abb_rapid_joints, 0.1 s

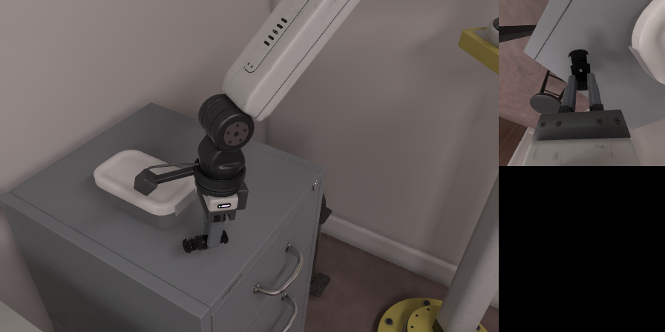R joints -15 68 69 -2 35 10, 678 145 831, 14 2 -99, 10 -99 -1, 17. Camera 731 626 1332, -17 -77 -61, -98 22 1
MoveAbsJ [-14.7,68.3,68.9,-1.5,34.8,10.1], vmax, fine, tool0;
g_MoveTo 16.8;

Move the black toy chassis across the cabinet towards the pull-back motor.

MoveAbsJ [-15.3,63.3,80.2,-7.1,30.0,33.9], vmax, fine, tool0;
g_MoveTo 12.1;
